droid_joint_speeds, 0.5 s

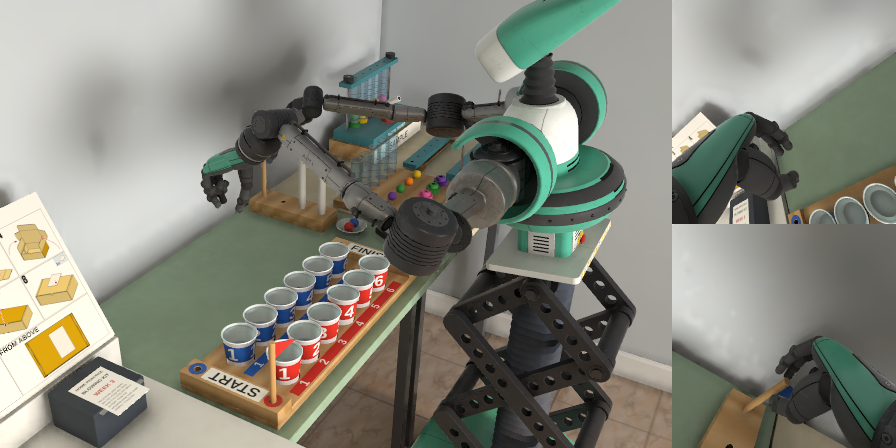R joints 76 6 -54 47 24 -56 39, 761 -65 155, 20 1 -98, 98 -1 20, 28, tips 15 25 124, 24 68 125, 6 68 125, -10 41 66, -22 39 60. L joints 92 92 -66 108 83 -68 19, 491 435 311, 5 0 -100, -100 -1 -5, 28, tips 15 -25 124, 24 -68 125, 6 -69 125, -10 -40 66, -21 -39 59. Torso joints 237. Base. Camera -322 1481 998, 42 -76 -49, -87 -50 2

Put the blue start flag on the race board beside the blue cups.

[0.00, 0.00, 0.00, 0.00, 0.00, 0.00, 0.00, 0.89, 0.000, 0.016, 0.000, 0.000, -0.020, 0.000, 0.000, -0.021, 0.000, 0.000, 0.000, 0.000, 0.000, 0.000, 0.000, 0.00, 0.00, 0.00, 0.00, 0.00, 0.00, 0.00, 0.71, 0.000, 0.000, 0.000, 0.000, 0.000, 0.000, 0.000, 0.000, 0.000, 0.000, 0.000, 0.000, 0.000, 0.000, 0.000, 0.000, 0.000, 0.000, 0.000]
